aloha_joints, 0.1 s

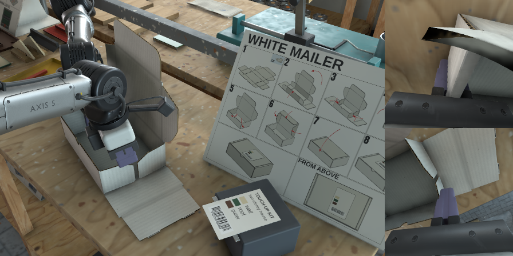R joints 53 47 -86 105 53 -66 32, 460 -213 101, 15 9 -99, 51 -86 0, 0. L joints 20 13 -68 100 23 -95 111, 308 -9 21, 0 0 -100, 67 -74 0, 9. Torso joints 543. Base. Camera 660 -738 604, -11 78 -62, 99 13 0
[0.345, 0.226, -1.184, 1.737, 0.406, -1.657, 1.930, 0.10, 0.919, 0.821, -1.499, 1.831, 0.933, -1.153, 0.561, 0.00, 0.543, 0.000, 0.000, 0.000]

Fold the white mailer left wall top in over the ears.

[0.413, 0.293, -1.201, 1.736, 0.490, -1.615, 1.768, 0.07, 0.894, 0.840, -1.474, 1.808, 0.925, -1.167, 0.674, 0.00, 0.541, 0.000, 0.000, 0.000]
